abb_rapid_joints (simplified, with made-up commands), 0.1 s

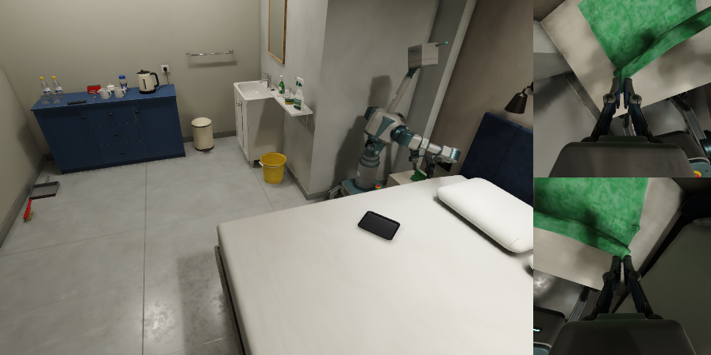R joints 94 31 -121 97 50 -53 54, 533 -148 463, 28 0 -96, 54 -83 16, 4. L joints 92 16 -117 95 50 -60 70, 509 23 474, 28 -3 -96, -44 -89 -10, 4. Torso joints 132. Base. Camera -1383 -1871 1956, 22 80 -57, 97 -26 0
T_ROB_R: MoveAbsJ [93.9,31.0,-120.6,97.1,49.9,-53.0,53.7], v10, fine, tool0;
T_ROB_R: g_MoveTo 3.5;
T_ROB_L: MoveAbsJ [92.0,16.1,-117.3,94.8,50.3,-59.9,70.1], v10, fine, tool0;
T_ROB_L: g_MoveTo 3.9;
Set_torso [132.3];
Set_base [0.0,0.0,0.0];

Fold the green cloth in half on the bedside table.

T_ROB_R: MoveAbsJ [92.2,31.8,-121.2,98.8,47.1,-53.3,56.0], v150, fine, tool0;
T_ROB_R: g_MoveTo 6.1;
T_ROB_L: MoveAbsJ [90.4,15.5,-117.9,96.4,48.1,-61.1,72.9], v200, fine, tool0;
T_ROB_L: g_MoveTo 5.8;
